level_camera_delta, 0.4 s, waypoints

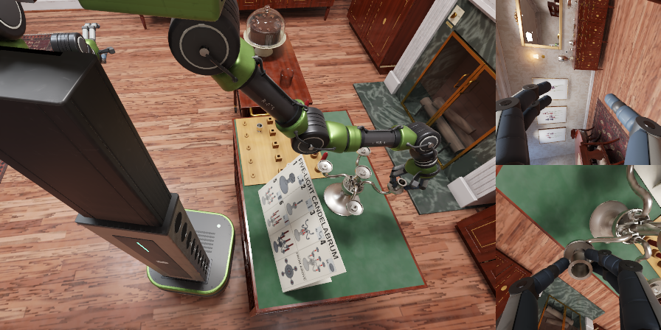R 574 799 427, -3 100 1, -85 -3 52, 26, tips 0 -22 144, 12 17 145, -12 25 147. L -559 584 926, -12 18 98, 2 98 -18, 80, tips 0 49 146, 12 -48 147, -12 -48 147. Base. Camera 1817, 2 85 53, 100 -2 0

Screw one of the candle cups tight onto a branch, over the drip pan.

R502501503498500502493t500505499i500497499m500493498 L500500500500500500501t500500500i500500500m500500500 B500500500
